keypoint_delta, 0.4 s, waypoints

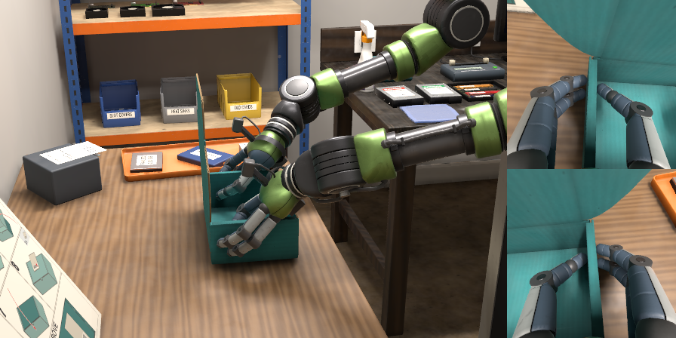R -70 559 1249, -73 68 -9, -12 0 99, 12, tips 0 -14 143, 12 15 146, -12 14 146. L -48 552 1034, -72 69 -6, -10 -1 100, 13, tips 0 16 145, 12 -15 146, -12 -15 146. Base. Camera 596, -1 38 92, 100 2 0

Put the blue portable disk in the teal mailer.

R489475499534525436519524571t500463502i500535501m500535501 L490477498524523509527522488t500505501i500495500m500495500 B500500500
